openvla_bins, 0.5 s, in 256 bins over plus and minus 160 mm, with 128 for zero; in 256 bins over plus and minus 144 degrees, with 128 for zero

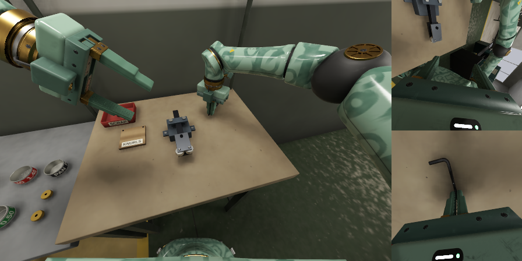R 64 -82 556, 1 65 76, 83 42 -37, 4. L -112 -56 241, 76 42 50, 65 -50 -58, 80. Base. Camera 390, 0 -65 -76

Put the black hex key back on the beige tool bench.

128 131 132 128 128 128 57 128 128 128 128 128 128 186 128 128 128
